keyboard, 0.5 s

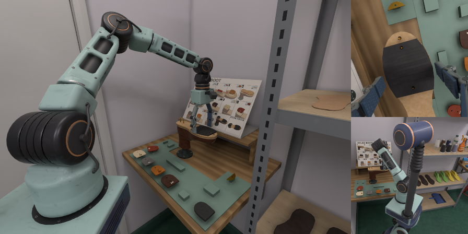R 119 291 704, 1 100 0, -77 1 -63, 100. Base. Camera 1284, -1 32 95, 100 4 0

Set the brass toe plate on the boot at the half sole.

> d39 r32 s48 q19 x52
